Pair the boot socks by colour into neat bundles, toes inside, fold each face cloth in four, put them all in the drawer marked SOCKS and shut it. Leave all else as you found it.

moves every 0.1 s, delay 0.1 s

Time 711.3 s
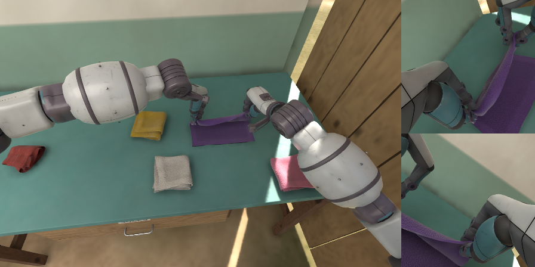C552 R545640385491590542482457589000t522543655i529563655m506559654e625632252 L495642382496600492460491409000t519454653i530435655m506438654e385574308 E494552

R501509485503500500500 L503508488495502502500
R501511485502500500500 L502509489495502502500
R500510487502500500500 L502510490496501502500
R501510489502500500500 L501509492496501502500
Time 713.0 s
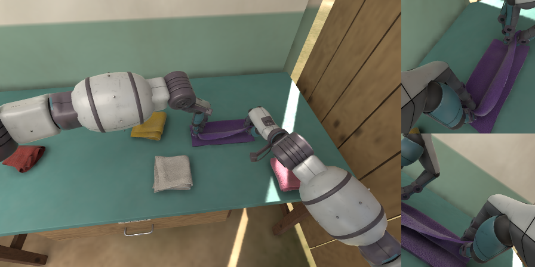C552 R546650375489586551482448584000t522543655i529563655m506559654e624636234 L497652374493599485457483411000t519454653i530435655m506438653e387577308 E494552

R501510495503500500500e495505485 L500509498502500498500
R501507496503500500500e494505487 L500507499502500499500
R500506496502500500500e496504490 L499506499
R500504498502500500500e497503493 L500504500501500500500
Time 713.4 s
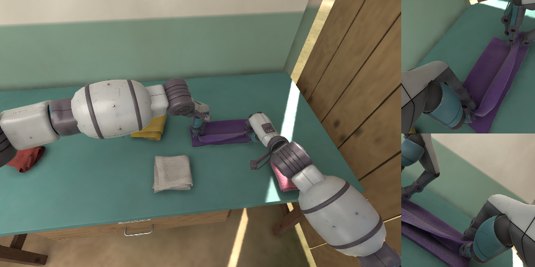C552 R547654373489583554483445581000t522543654i529563655m506559654e622638228 L497655373494599488457487411000t519454653i530435655m506438653e386580306 E494552

L500503500
hold
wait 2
R501500499t501522493i500491496m500497498 Lt504482494i499511496m500502499
R501499498t500508496i500503499m500509500 L499501500t503495497i500498499m500492500
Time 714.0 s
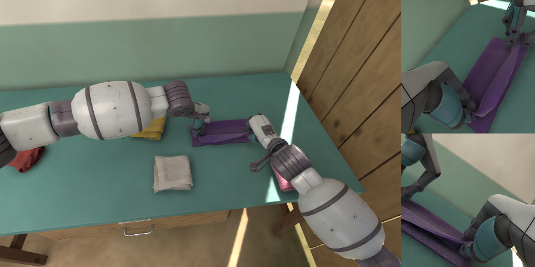C552 R547654372489582555483443581000t522543654i529563655m506559654e621639226 L497655373494599489457488410000t519454653i530435655m506438653e386580306 E494552

R500499497t499493499i500516501m500517501 L500500500t502510500i500485501m500483501
R500499498t499487499i500519500m500521501 L500500500t502515500i500481500m500485500
R500500498t499484500i500520500m500515500 L500499500t501518501i500480500m500482501
R501499498t500491500i500510499m500510500 Lt500509500i500490498m500490500
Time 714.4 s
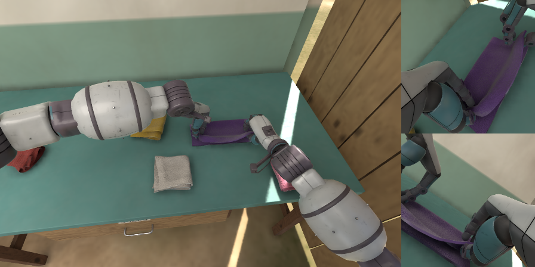C552 R547654371489582556483443581022t521536653i530579655m506578655e621638225 L497655373494599489457488410022t521464653i530420656m506423654e386580305 E494552

R501499497t500497500i500503499 L500498500i500498499m500494501
R500499497
R500500497t500501500 L500498500
R500500497
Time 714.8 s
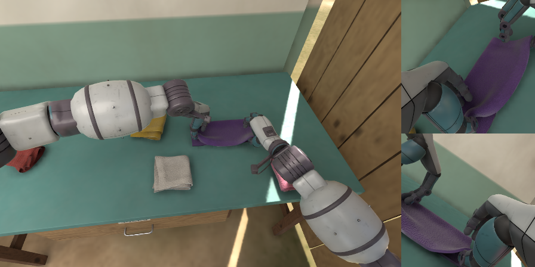C552 R547653370489582556483443581034t521531653i530585654m506584655e622638224 L497654373494599489457488410034t521469653i530415654m506415655e385580306 E494552

hold
Lt500499500
hold
hold
R500500496 L499493498t500501500
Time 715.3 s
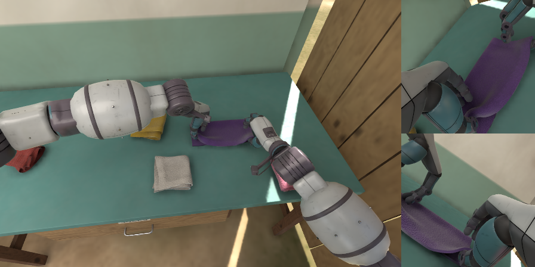C552 R547653369489582556483443581033t521531653i530585654m506585655e622638223 L497654373494599489457488410033t521469653i530415654m506415655e385580306 E494552

R501499491 L498485495t500501500
R501497486 L497478493500501499500e491487499
R502496482 L497477493501502499500
R502496481 L498481496501505499500
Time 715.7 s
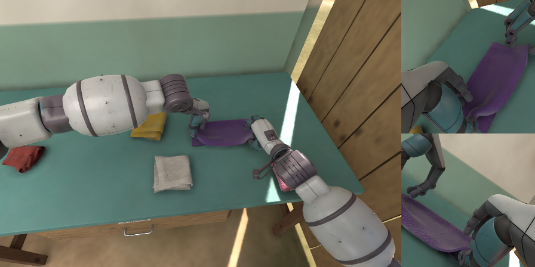C552 R548652364489582556483443581033t521531653i530585654m506585655e623637218 L496646371495599490456489411034t521469653i530415654m506415655e382576305 E494552

R502496482 L499488499501509499500
R502494484499500500500 L500491501502511498500
R504492485498500500500 L499493502502511498500
R506489486497500500500 L499494502502511498500
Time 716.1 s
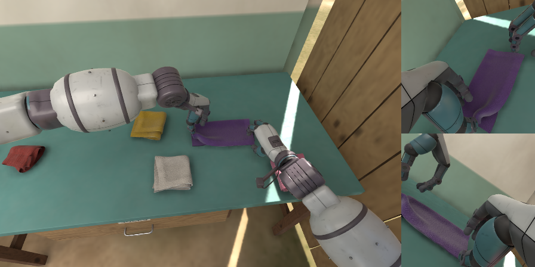C552 R549650357489583555483444581033t521531653i530585654m506585655e626635212 L495642371496600493443492418034t521470653i530415654m506415655e379573304 E494552

R508487486497500500500 L499494502502511498500
R509485487497500500500 L500495502502511497500
R511485488e520482498 L500496502503511497500e494494497
R512486489498500499500e520481497 L499498502503511498500
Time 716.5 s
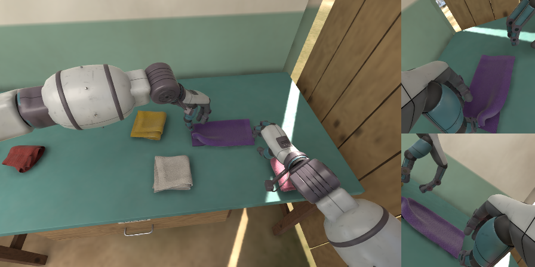C552 R552644352489585552483447583033t521531653i530585654m506585655e631631211 L495640372498600497432496427034t521470653i530415654m506415655e377572303 E494552

R513487489497500499500e519481496 L499499502502511498500
R514488489e517481496 L499500502501511498500
R513491489497500500500 L500500502501511499500
R513495489497501500500 L500500502500511499500
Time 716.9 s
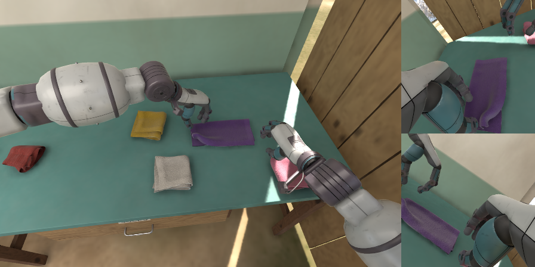C552 R559639346489587548482451585033t521531653i530585654m506585655e641621208 L495639373500600500419500441034t521470653i530415654m506415655e376569302 E494552

R513497489498501499500 L501500503500511499500
R513499488498502499500 L501501502500511499500
R514499489497502499500 L501501502500512500500
R514500489497503500500 L501501502500512500500
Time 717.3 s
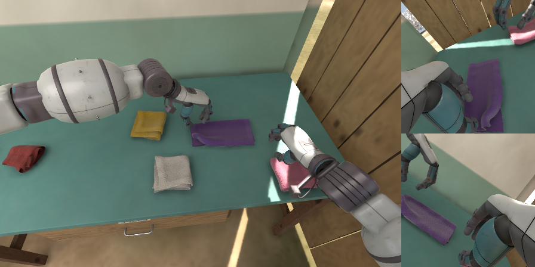C552 R565638341491589545484454587033t521531653i530585654m506585655e645615204 L496640374501600500410501456034t521470653i530415654m506415655e377569303 E494552

R515500489497503500500 L501502503500511500500
R516500489498503499500 L502503502500511499500
R516499489498502499500 L502503503500511499500
R516500489497502499500 L502504502500511500500e508503505
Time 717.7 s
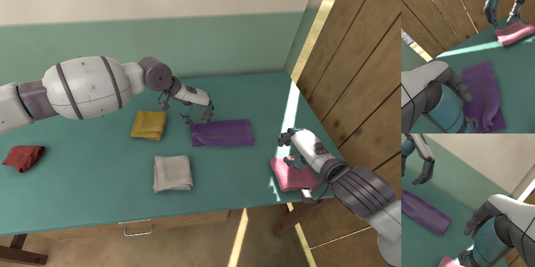C552 R570638337493590543487457589033t521531653i530585654m506585655e647612199 L496640375502600500405502469034t521470653i530415654m506415655e378570304 E494552

R517500490497502499500 L502504502500511500500e509502506
R516501491498503500500 L502505502500510500500
R514501493498502500500 L502505502500509500500
R510500495 L501503501500506500500
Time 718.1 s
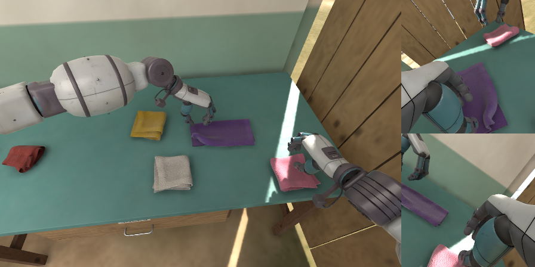C552 R578638332495592540490460591033t521531653i530585654m506585655e650605192 L497643376502600500401502486034t521470653i530415654m506415655e383572307 E494552

R506500497499501499500 L501502501500504500500
R503500498
hold
hold
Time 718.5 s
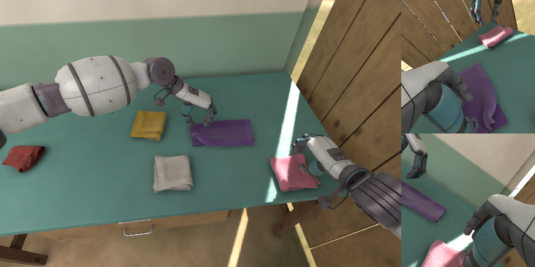C552 R580638331496592539491461592033t521531653i530585654m506585655e650603191 L497643376502600500401502490034t521470653i530415654m506415655e384573307 E494552

hold
L499500502500500499500
L499500504500500498500
L499501506500500496500
L499503507501500495500
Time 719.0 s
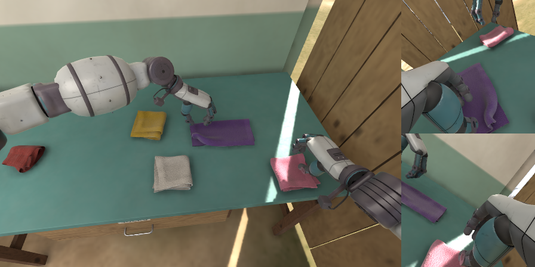C552 R580638331496592539491461592033t521531653i530585654m506585655e650603191 L497643377504600500401504490034t521470653i530415654m506415655e384574307 E494552

L499505506501500494500
L499504506501500494500
L500505504500499494500
L500506503501499494500
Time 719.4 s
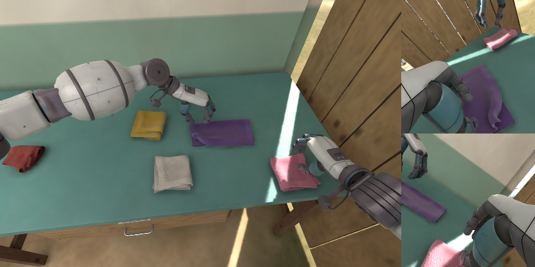C552 R580638331496592539491461592033t521531653i530585654m506585655e650603191 L497645380513599501401513490034t521470653i530415654m506415655e383580304 E494552

L500507502501500494500
L499508501501500494500
L500508501501500494500e499511494
L500510500500500495500
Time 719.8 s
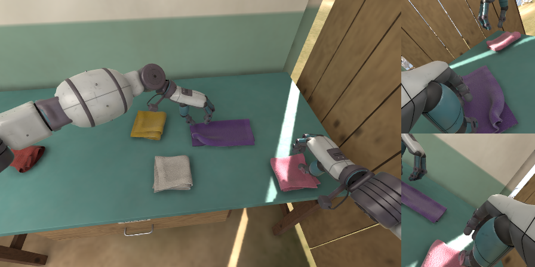C552 R580638331496592539491461592033t521531653i530585654m506585655e650603191 L498648380521598502403522490034t521470653i530415654m506415655e382585301 E494552

L500510500500500495500
L501512498500500496500
L501512496
L502512492
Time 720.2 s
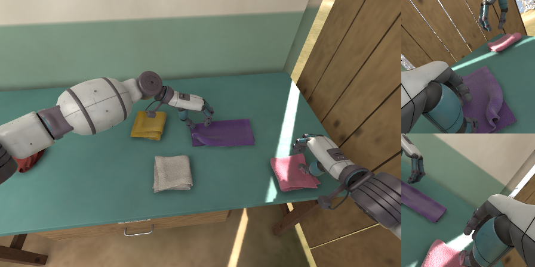C552 R580638331496592539491461592033t521531653i530585654m506585655e650603191 L498652380528596502404528490034t521470653i530415654m506415655e383590299 E494552

L502507488
L501502484
L501498483
L500497483e489495494
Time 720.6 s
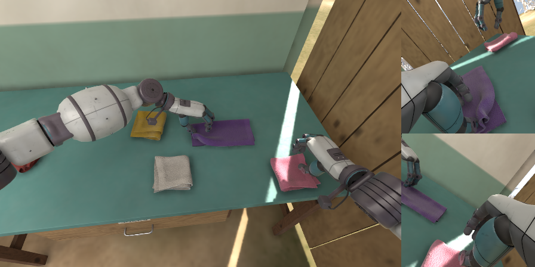C552 R580638331496592539491461592033t521531653i530585654m506585655e650603191 L499654376528596502404528490034t521470653i530415654m506415655e381591297 E494552

L499495483e488493494
L499492485
L499490488
L499488491
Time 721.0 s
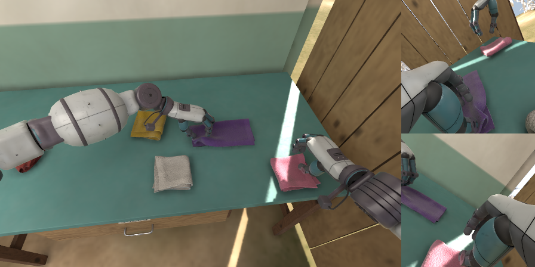C552 R580638331496592539491461592033t521531653i530585654m506585655e650604191 L498652368527596503404528490034t521470653i530415654m506415655e375588294 E494552

L499488494
L499488496500500500500
L499490498
L500493499
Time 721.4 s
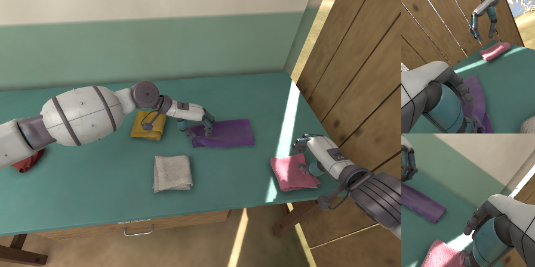C552 R580638331496592539491461592033t521531653i530585654m506585655e650604191 L498647366527596503404528490034t521470653i530415654m506415655e373586293 E494552

hold
hold
hold
L500500504500500501500
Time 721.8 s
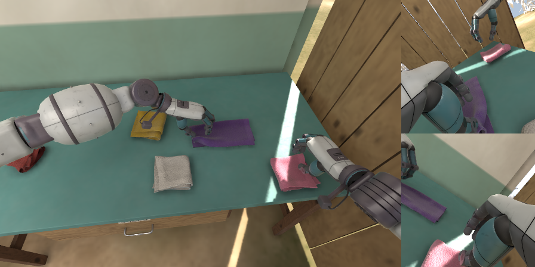C552 R580638331496592539491461592033t521531653i530585654m506585655e650604191 L498646365527596503404528490034t521470653i530415654m506415655e373586293 E494552

L499500509500500503500
L499501514499500506500e509489514
L500503516499500508500e512486518
L501503516499500508500e514487518
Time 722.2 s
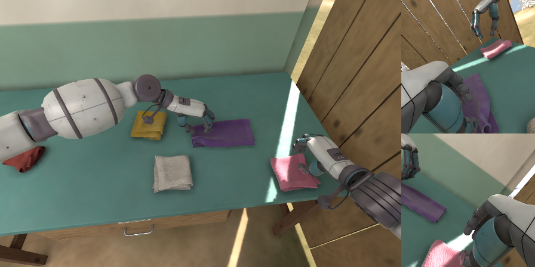C552 R580638331496592539491461592033t521531653i530585654m506585655e650604191 L497646371520598502403520489034t521470653i530415654m506415655e377582298 E494552

L501505514499500508500
L500508512500500508500
L500511509500500508500
L500514506499500507500
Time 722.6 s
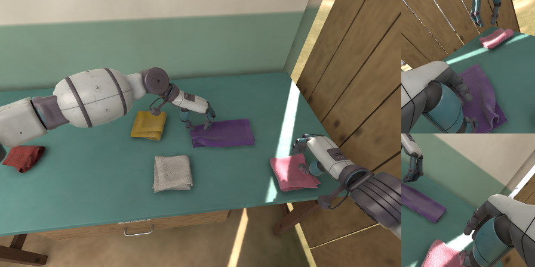C552 R580638331496592539491461592033t521531653i530585654m506585655e650604191 L497650376509600500401509489034t521470653i530415654m506415655e382579304 E494552

L501515504500500506500
L501515502500500504500
L500510501500500502500
L500505501500500501500
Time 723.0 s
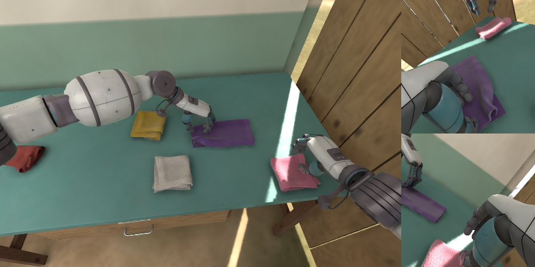C552 R580638331496592539491461592033t521531653i530585654m506585655e650603191 L497655377503600500401503489034t521470653i530415654m506415655e386579306 E494552

hold
L500500500
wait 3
L500501500
L500502500
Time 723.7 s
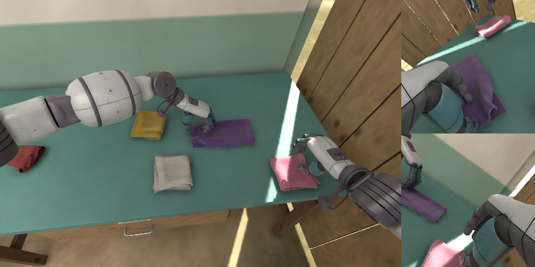C552 R580638331496592539491461592033t521531653i530585654m506585655e650603191 L497656377502600500401502489034t521470653i530415654m506415655e386580306 E494552

L500503500
L500503500
L500503500
L500503500
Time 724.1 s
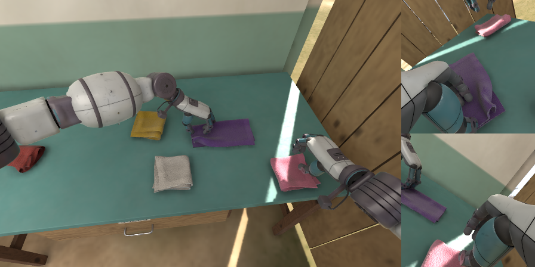C552 R580638331496592539491461592033t521531653i530585654m506585655e650603191 L497657377502600500401502490034t521470653i530415654m506415655e386580306 E494552

L500503500
L500503500
L500503500
hold
Lt500499501m500499500
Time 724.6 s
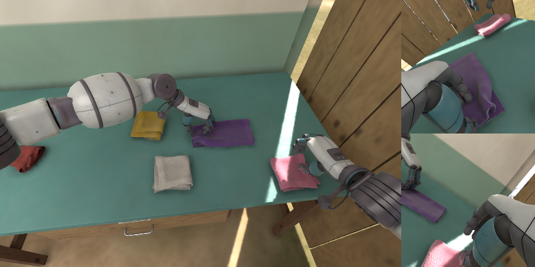C552 R580638331496592539491461592033t521531653i530585654m506585655e650604191 L497658377502600500401502490034t521470653i530415654m506415655e387581306 E494552

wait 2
Lt501500500
hold
L500503500500500501500i500499501
L500503500500500502500
L501503500500500503500
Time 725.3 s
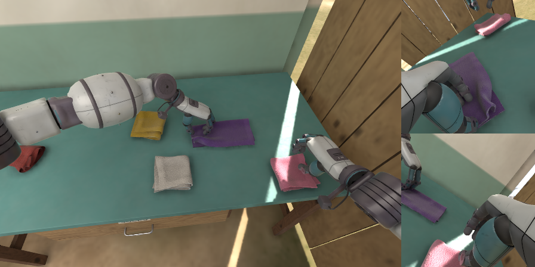C552 R580638331496592539491461592033t521531653i530585654m506585655e650604191 L497658377501600500401501489034t521469654i530415655m506415654e387580307 E494552

L501503500499500503500
hold
L500503500500500501500t500500499
hold
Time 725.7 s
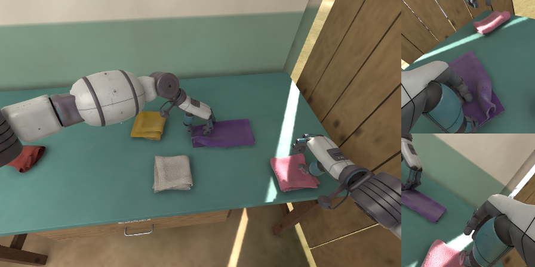C552 R580638331496592539491461592033t521531653i530585654m506585655e650604191 L497658377498600499401498489034t521469654i530415655m506415654e388579307 E494552

Li500499499
hold
hold
Lt500501500
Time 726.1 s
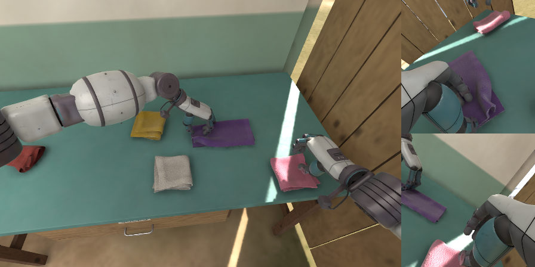C552 R580638331496592539491461592033t521531653i530585654m506585655e650604191 L497658377498600500401498489034t521469653i530415654m506415654e388580308 E494552

Lt501495500i500503500m500502500
L502503500t501488498i500507499m500504499
L503503500t502482496i500511497m500506498
L503503500t501485496i500511497m500506498
L502503500t501490497
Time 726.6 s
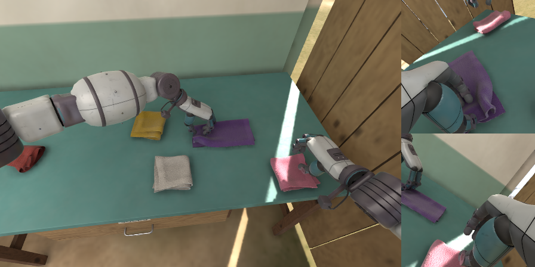C552 R580638331496592539491461592033t521531653i530585654m506585655e650603191 L498658377498600500401498489015t523457650i530422652m506420653e389580308 E494552

L502503500i500505500m500503500
L502502500t500496499m500503500
L503503500t500495499i500504499
L503503501t500494499i500505499m500503500
